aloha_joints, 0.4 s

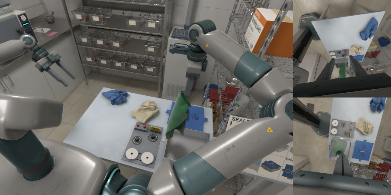R joints 130 52 -102 103 -62 104 -38, 521 -318 449, 0 -1 -100, 100 1 0, 2. L joints 116 68 -105 100 135 -76 -60, 552 318 352, 1 -64 -77, 100 2 0, 60. Torso joints 764. Base. Camera -52 -285 912, 71 19 -68, 27 -96 2
[2.026, 1.189, -1.840, 1.739, 2.356, -1.329, -1.052, 0.47, 2.273, 0.900, -1.776, 1.795, -1.074, 1.818, -0.671, 0.02, 0.764, 0.000, 0.000, 0.000]

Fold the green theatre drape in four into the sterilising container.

[2.028, 1.209, -1.833, 1.742, 2.372, -1.335, -1.064, 0.47, 2.262, 0.769, -1.771, 1.811, -1.025, 1.735, -0.554, 0.02, 0.764, 0.000, 0.000, 0.000]
